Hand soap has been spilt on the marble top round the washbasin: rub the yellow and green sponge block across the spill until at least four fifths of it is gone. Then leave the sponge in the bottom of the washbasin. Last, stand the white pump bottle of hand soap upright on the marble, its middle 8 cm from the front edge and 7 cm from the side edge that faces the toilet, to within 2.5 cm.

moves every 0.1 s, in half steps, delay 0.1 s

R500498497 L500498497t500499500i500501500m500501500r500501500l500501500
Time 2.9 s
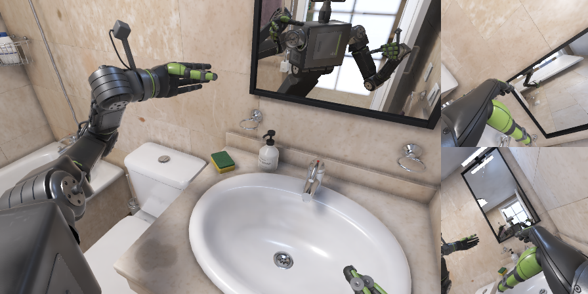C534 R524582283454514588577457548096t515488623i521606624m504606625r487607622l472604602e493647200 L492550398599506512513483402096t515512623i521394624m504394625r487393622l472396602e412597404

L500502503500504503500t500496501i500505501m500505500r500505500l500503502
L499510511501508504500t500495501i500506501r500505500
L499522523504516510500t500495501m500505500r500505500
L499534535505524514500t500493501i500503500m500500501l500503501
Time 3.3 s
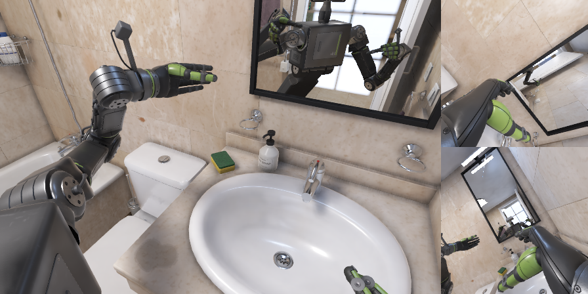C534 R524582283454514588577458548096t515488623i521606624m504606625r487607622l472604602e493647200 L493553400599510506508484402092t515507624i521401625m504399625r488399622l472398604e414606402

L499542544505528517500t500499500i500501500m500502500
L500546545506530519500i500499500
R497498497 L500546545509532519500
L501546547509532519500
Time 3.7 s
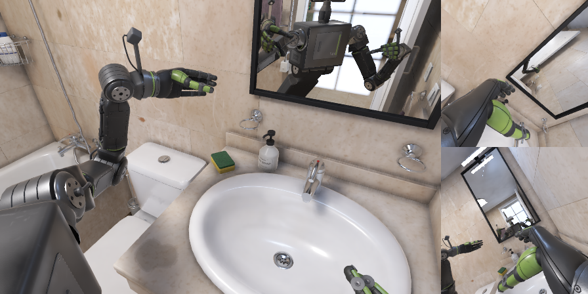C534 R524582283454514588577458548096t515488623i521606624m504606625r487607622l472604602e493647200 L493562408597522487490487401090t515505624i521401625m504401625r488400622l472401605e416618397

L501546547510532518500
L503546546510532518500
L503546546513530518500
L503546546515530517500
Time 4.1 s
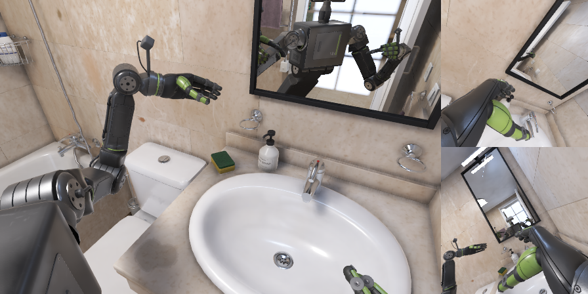C534 R524582283454514588577458548096t515488623i521606624m504606625r487607622l472604602e493647200 L493575419586537465465492407090t515506624i521400625m504401625r488400622l472401605e415624394

L503546546515530517500
L503546546516530515500
L504548547518530514500
L504548547518530514500
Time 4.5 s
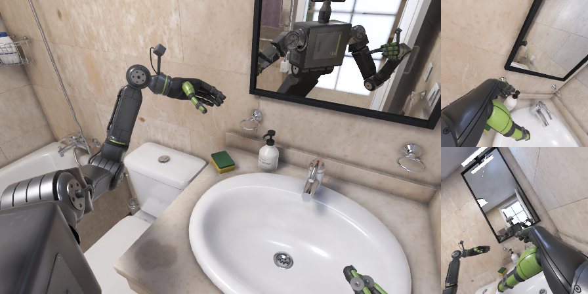C534 R524582283454514588577458548096t515488623i521606624m504606625r487607622l472604602e493647200 L493586430571550451445497416090t515506624i521400625m504401625r488400622l472401605e414620396

L503546546518530514500
L503548546519530513500
L504548544521530511500
L506550546521530511500
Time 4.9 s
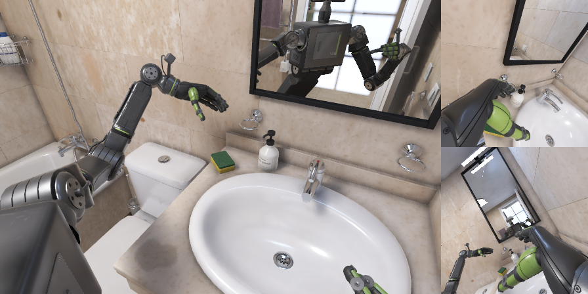C534 R524582283454514588577458548096t515488623i521606624m504606625r487607622l472604602e493647200 L494598440554563444427501431090t515506624i521400625m504401625r488400622l472401605e415612400

L504550544521530508500
L503554546521530506500
L503564543521530506500
L506576537522528504500
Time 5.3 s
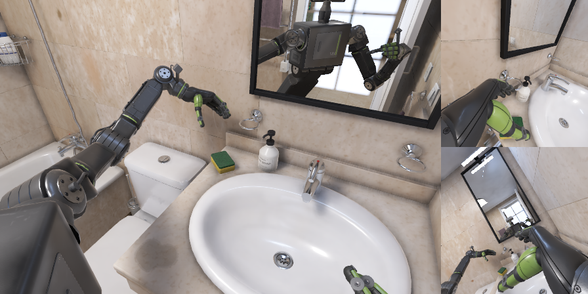C534 R524582283454514588577458548096t515488623i521606624m504606625r487607622l472604602e493647200 L494610450537574444413505451090t515506624i521400625m504401625r488400622l472401605e422602404

L510582520520524504500
L511580504515518502500
L510560494508510501500
L505538490
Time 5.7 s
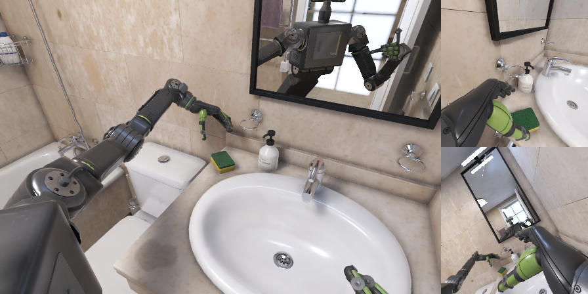C534 R524582283454514588577458548096t515488623i521606624m504606625r487607622l472604602e493647200 L496626452528580447407509463090t515506624i521400625m504401625r488400622l472401605e429601404

L502518490
hold
hold
hold
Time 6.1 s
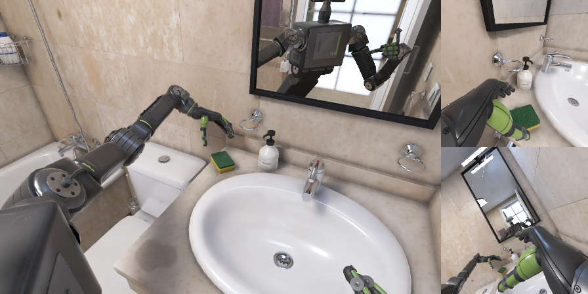C534 R524582283454514588577458548096t515488623i521606624m504606625r487607622l472604602e493647200 L497630451528580447407509464090t515506624i521400625m504401625r488400622l472401605e429604403

hold
hold
L498494494
hold
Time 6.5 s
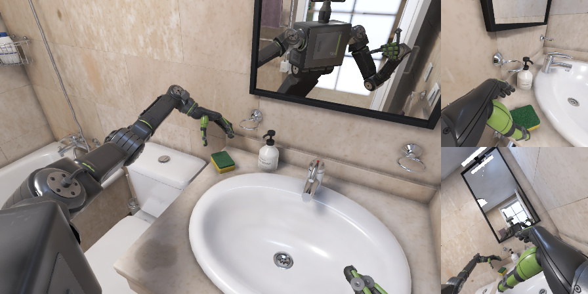C534 R524582283454514588577458548096t515488623i521606624m504606625r487607622l472604602e493647200 L497630451528580447407509464090t515506624i521400625m504401625r488400622l472401605e429604403

hold
L497496497
hold
hold
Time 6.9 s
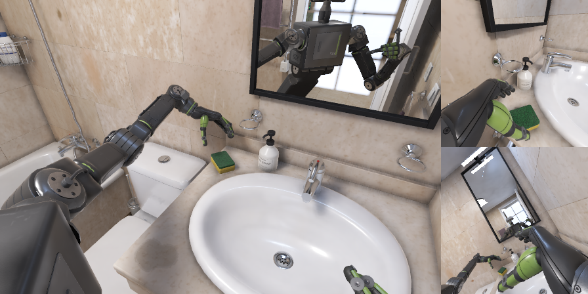C534 R524582283454514588577458548096t515488623i521606624m504606625r487607622l472604602e493647200 L497630451528580447407509464090t515506624i521400625m504401625r488400622l472401605e429604403

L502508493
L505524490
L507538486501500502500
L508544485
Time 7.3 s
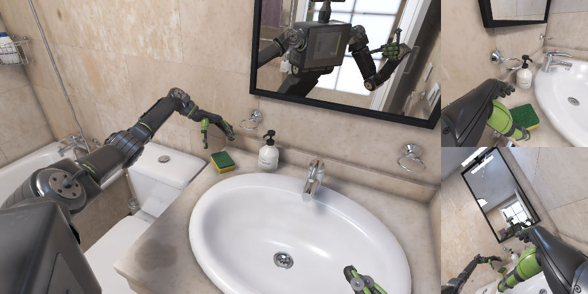C534 R524582283454514588577458548096t515488623i521606624m504606625r487607622l472604602e493647200 L498635450528581448407508464090t515506624i521400625m504401625r488400622l472401605e428607402

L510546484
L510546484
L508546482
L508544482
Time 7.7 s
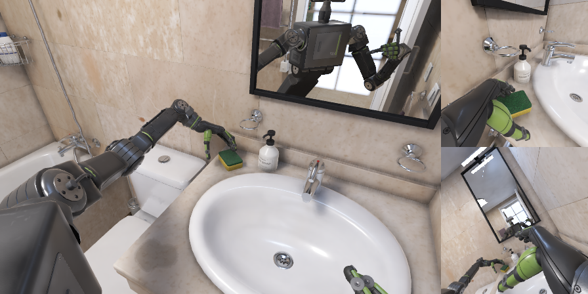C534 R524582283454514588577458548096t515488623i521606624m504606625r487607622l472604602e493647200 L500644447528581448407508464090t515506624i521400625m504401625r488400622l472401605e428612400

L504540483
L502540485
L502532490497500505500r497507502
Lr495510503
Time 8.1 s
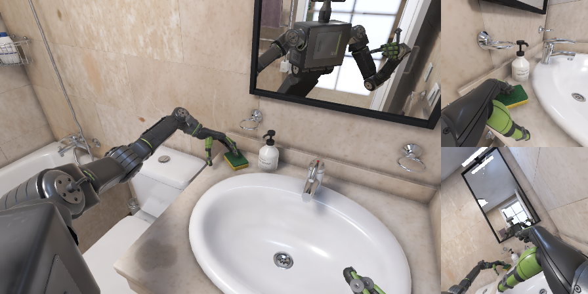C534 R524581282454514588577457548096t515488623i521606624m504606625r487607622l472604602e493647200 L501649445531580450408513463091t515506624i521400625m505400625r492393619l472401605e427617398

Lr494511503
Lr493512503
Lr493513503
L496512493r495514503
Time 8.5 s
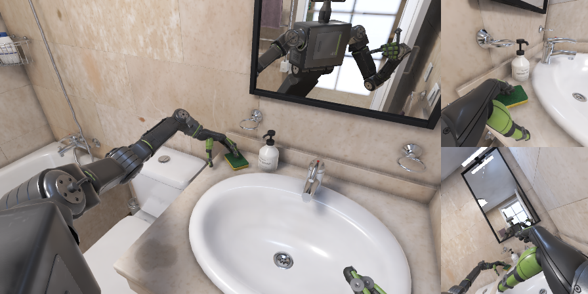C534 R524581282454514588577457548096t515488623i521606624m504606625r487607622l472604602e493647200 L502649445531581450408513463090t515506624i521400625m504401625r490395620l472401605e427617398

L488508489r495515503
L478502484r494516503
L466502479r494516503
L459504475r495514503
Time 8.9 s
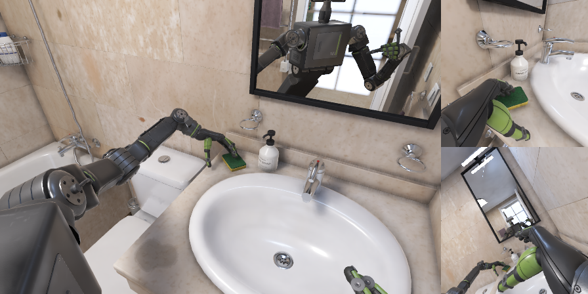C534 R524582283454514588577458548096t515488623i521606624m504606625r487607622l472604602e493647200 L499648444531581449408512463090t515506624i521400625m504401625r488399621l472401605e424618398

L459500475r496513502e449506494
L465494478r497511502
L482478486r498509501
L507462496r498505500l500497499
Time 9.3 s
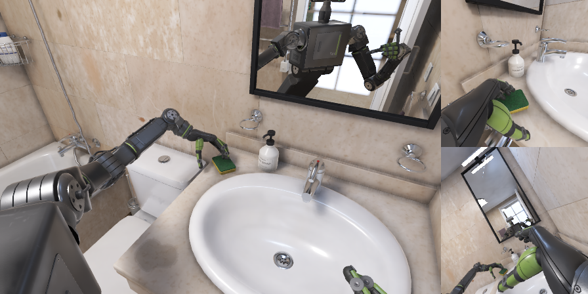C534 R524581283454514587577457548096t515488623i521606624m504606625r487607622l472604602e493647200 L492646440529581449408510463090t515506624i521400625m504401625r484410624l471401605e413619396

L535462506r501498500l501500500
L553480515r503491499l501498499
L549492513l501501501
L531496508r502493498
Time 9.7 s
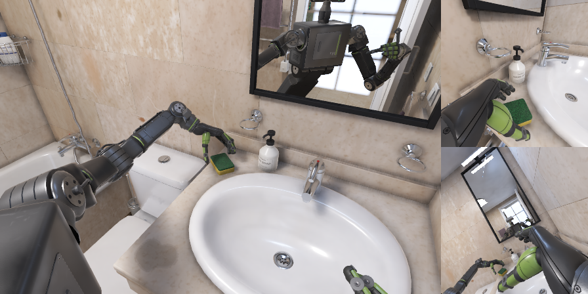C534 R524582283454514588577458548096t515488623i521606624m504606625r487607622l472604602e493647200 L501641442528580448407508463091t515506624i521400625m504401625r487404623l472399604e423615399

L513498502r501496499
hold
hold
hold
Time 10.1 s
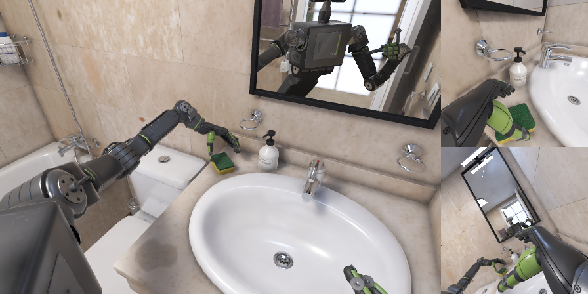C534 R524582283454514588577458548096t515488623i521606624m504606625r487607622l472604602e493647200 L503642443528580448407509463091t515506624i521400625m504401625r488400622l472400605e425614400

L495508497
L489520496
L488532495
L490538495
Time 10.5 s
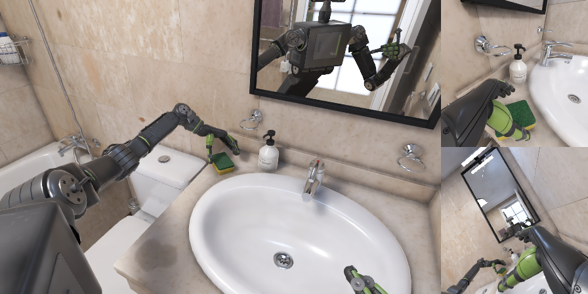C534 R524582283454514588577458548096t515488623i521606624m504606625r487607622l472604602e493647200 L501646443528581448407509463091t515506624i521400625m504401625r488400622l472400605e424616399

L495532497
L497522497
hold
hold
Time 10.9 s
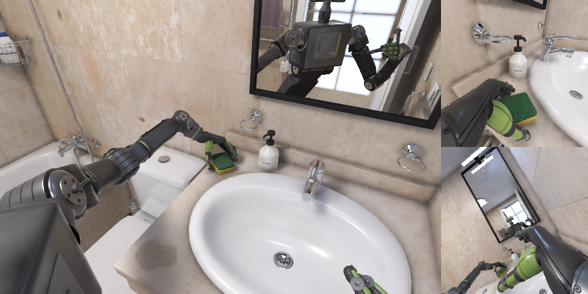C534 R524582283454514588577458548096t515488623i521606624m504606625r487607622l472604602e493647200 L501652443528580448407509463091t515506624i521400625m504401625r488400622l472400605e424618398

hold
Lt500493500i500506500m500506500r500505500l500503502
L499498498t500487500i500512500m500512500r500512500l501508504
Lt500488500i500511500m500512500r500511500l501510504
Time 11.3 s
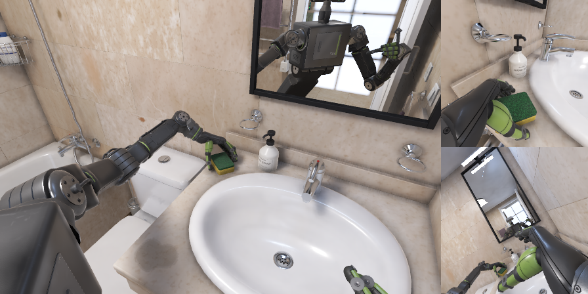C534 R524582283454514588577458548096t515488623i521606624m504606625r487607622l472604602e493647200 L501652443528581448407509463077t515499624i521407626m504407625r488406622l472404607e424618398

Lt500488500i500511500m500512500r500511500l500511502
Lt500496500i500502500m500501500l500507501
Lt500486500i500506500m500502500r500505500l500504500
Lt501475497i500512499m500505499r500502500
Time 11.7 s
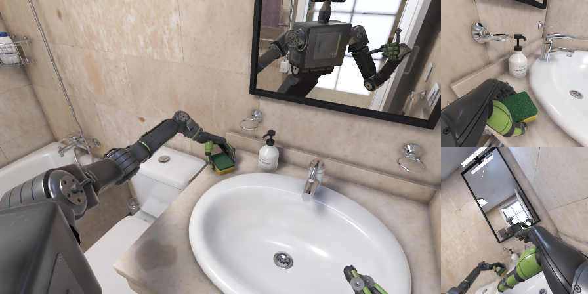C534 R524582283454514588577458548096t515488623i521606624m504606625r487607622l472604602e493647200 L501652443528581448407509463062t515491625i521414626m504414625r488416622l473415609e424618398

Lt502471495i500515499m500507499r500503500
L497494497t501471494i500518498m500510498l500502500
L499480496t501474495i499519498m500511499r500504500l500506500
L498464494500502500500t501481497i499514499m500509499l500505500
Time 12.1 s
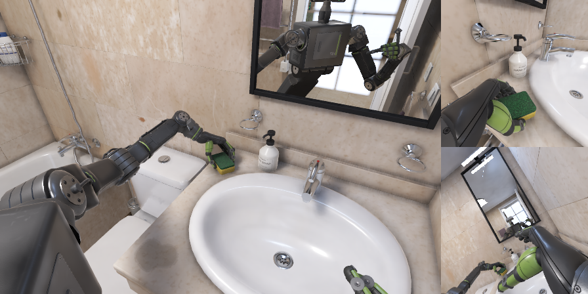C534 R524582283454514588577458548096t515488623i521606624m504606625r487607622l472604602e493647200 L501650443528580448407509463052t515484624i521417625m504418625r488418622l473418609e424618398

L492452485500512500500t501488499i500509500m500505500
L486448475500522500500t500494500i500506500m500502500r500502500
L485458468500526500500t500498500i500503500m500501500
L486472469500526500500t500500499i500502500m500499500
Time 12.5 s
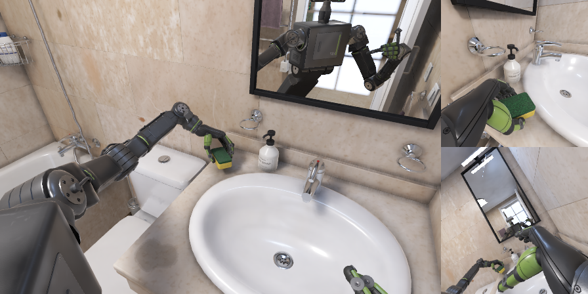C534 R524582283454514588577458548096t515488623i521606624m504606625r487607622l472604602e493647200 L498641438521581445403508476049t515483624i521419625m504420625r488421622l473421609e424614400

L489482475500520500500t500501500i500501500
L491488484500514500500t500498500i500504500m500503500l500503500
Lt500498500i500503500m500503500
Lt501498500
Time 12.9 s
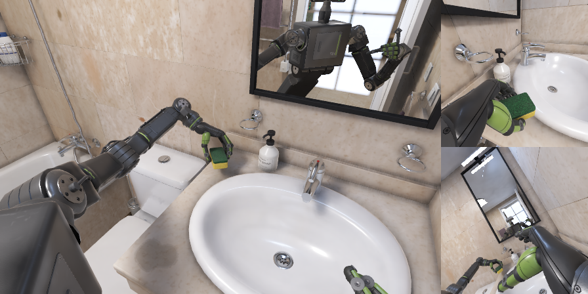C534 R524582283454514588577458548096t515488623i521606624m504606625r487607622l472604602e493647200 L497639435515581443401508486050t515485624i521420626m504421625r488421622l473423609e425613400

Lt501498500m500501500l500501500
Lt501498500
L498496494t500499500i500501500
L491496478500502500500
